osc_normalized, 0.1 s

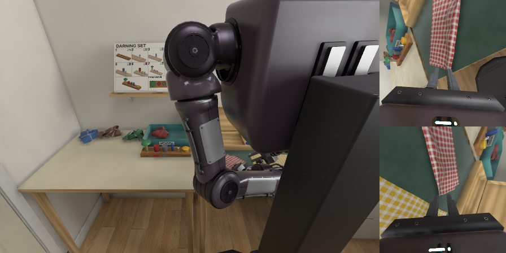R 395 -179 862, 53 43 -73, 63 38 68, 20. L 271 1 862, 62 30 -72, -55 -49 -68, 20. Base. Camera -291 289 1482, 86 -16 -48, -19 -98 -2

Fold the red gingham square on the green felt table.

[0.000, 0.000, 0.000, 0.000, 0.000, 0.000, 0.64, 0.000, 0.000, 0.000, 0.000, 0.000, 0.000, 0.64, 0.000, 0.000, 0.000]
